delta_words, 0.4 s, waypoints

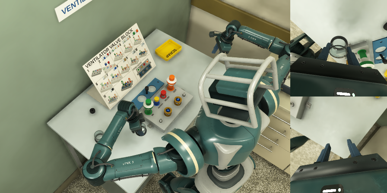R 396 1148 1093, -24 97 -2, -10 0 99, 53. L -29 1193 647, 27 96 4, -16 0 99, 49. Base. Camera 1299, 0 82 58, 100 1 0

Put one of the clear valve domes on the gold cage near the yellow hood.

R up 1 tipaway 0 L right 119 up 23 away 103 ccw 8 tipleft 1 close 4 B500500500
